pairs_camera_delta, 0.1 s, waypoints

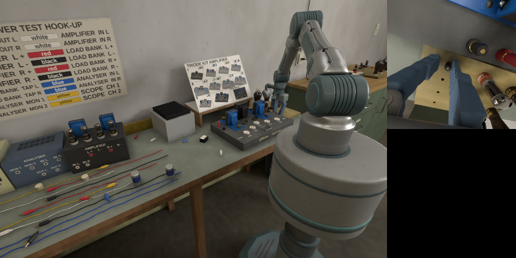R 546 -102 1295, 7 87 49, -53 -39 76, 26. Base. Camera 589, -7 -87 -49

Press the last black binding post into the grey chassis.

position x=+0 y=+0 z=-1 rotation rx=-0.1 ry=+0.0 rz=+0.0 grip=-26 | base forward=+0 left=+1 turn_left=+0.0
